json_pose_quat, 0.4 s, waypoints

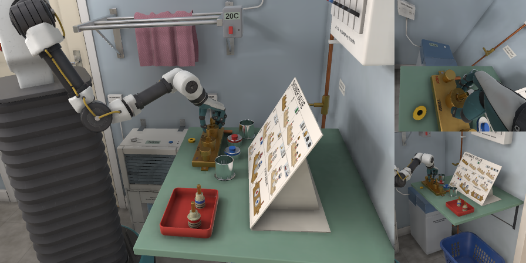R 518 -285 64, 0 0 -100, 98 18 0, 43, tips 15 17 124, 24 75 125, 6 75 125, -10 43 56, -22 42 51. Base. Camera 10 -1321 592, 36 83 -43, 90 -43 -7
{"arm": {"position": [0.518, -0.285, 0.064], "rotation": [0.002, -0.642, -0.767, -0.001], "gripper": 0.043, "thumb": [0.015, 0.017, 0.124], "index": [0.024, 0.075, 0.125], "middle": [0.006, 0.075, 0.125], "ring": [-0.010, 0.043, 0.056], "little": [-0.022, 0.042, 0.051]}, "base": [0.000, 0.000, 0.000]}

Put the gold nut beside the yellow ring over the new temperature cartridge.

{"arm": {"position": [0.518, -0.286, 0.064], "rotation": [0.001, -0.910, -0.414, 0.001], "gripper": 0.029, "thumb": [0.017, 0.037, 0.120], "index": [0.022, 0.063, 0.123], "middle": [0.006, 0.065, 0.123], "little": [-0.021, 0.042, 0.051]}}
